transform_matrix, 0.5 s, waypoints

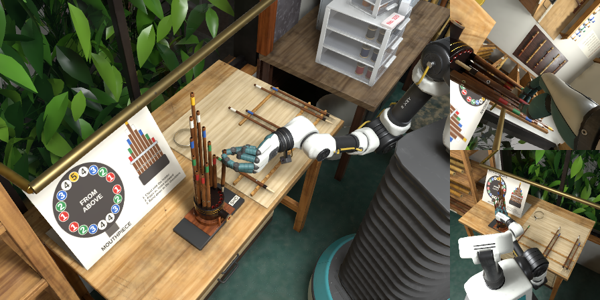R 564 -302 274, 85 -53 5, 53 85 2, 4, tips 14 36 124, 23 55 125, 6 56 125, -10 43 56, -22 42 51. Base. Camera 881 335 1136, -29 -58 -76, -90 44 0
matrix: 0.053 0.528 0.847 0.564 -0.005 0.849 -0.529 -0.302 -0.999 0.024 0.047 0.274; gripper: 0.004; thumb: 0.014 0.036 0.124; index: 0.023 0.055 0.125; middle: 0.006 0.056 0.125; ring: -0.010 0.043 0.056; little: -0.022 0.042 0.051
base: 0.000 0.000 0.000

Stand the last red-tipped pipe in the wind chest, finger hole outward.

matrix: 0.054 0.530 0.847 0.571 -0.006 0.848 -0.530 -0.307 -0.999 0.024 0.049 0.271; gripper: 0.000; thumb: 0.015 0.048 0.120; index: 0.022 0.050 0.123; middle: 0.005 0.050 0.122; little: -0.021 0.041 0.051
